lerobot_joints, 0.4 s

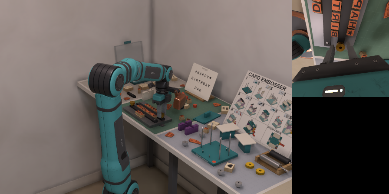R joints -8 -13 124 0 69 97, 493 57 848, 0 0 -100, 100 0 0, 36. Camera -1311 -1061 1904, 75 51 -41, 56 -83 0
{"j1.pos": -7.5, "j2.pos": -13.2, "j3.pos": 124.5, "j4.pos": -0.1, "j5.pos": 68.9, "j6.pos": 97.4, "grip.pos": 33}

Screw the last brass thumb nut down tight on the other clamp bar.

{"j1.pos": -7.5, "j2.pos": -13.4, "j3.pos": 124.6, "j4.pos": 0.1, "j5.pos": 68.6, "j6.pos": 40.3, "grip.pos": 33}
